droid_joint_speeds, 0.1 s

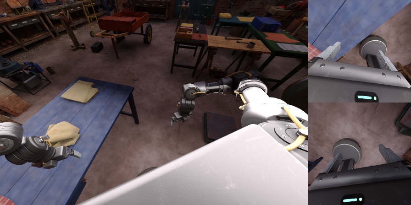R joints 67 52 -98 116 -73 -24 152, 384 -328 883, 0 0 -100, 0 -100 0, 110. L joints 76 58 -98 123 -77 -17 153, 380 360 942, 0 0 -100, 0 -100 0, 110. Torso joints 857. Base. Camera 121 -27 1546, 58 -23 -78, -37 -93 0

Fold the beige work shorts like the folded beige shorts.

[0.00, 0.00, 0.00, 0.02, -0.01, -0.01, 0.02, 0.00, 0.00, 0.01, 0.00, 0.01, 0.00, 0.00, 0.00, 0.00, 0.000, 0.301, 0.000, 0.01]
